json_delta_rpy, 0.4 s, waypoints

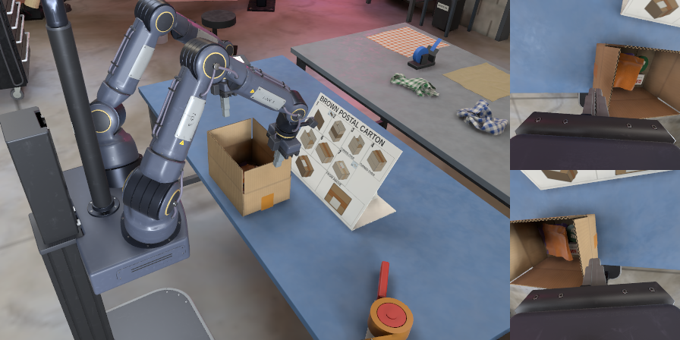R 487 -109 215, -5 20 -98, 1 -98 -20, 0. L 486 234 213, -5 -21 -98, 0 -98 21, 1. Base. Camera -162 -1078 1083, 40 68 -61, 86 -50 1

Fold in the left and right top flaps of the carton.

{"right": {"position": {"x": 6.8, "y": 1.8, "z": -20.0}, "rotation": {"roll": 5.0, "pitch": 0.1, "yaw": -0.5}, "grip": 0.03}, "left": {"position": {"x": 8.6, "y": -5.0, "z": -20.0}, "rotation": {"roll": -5.0, "pitch": 0.0, "yaw": -0.5}, "grip": 0.05}, "base": {"forward": -0.1, "left": -0.5, "turn_left": 0.0}}
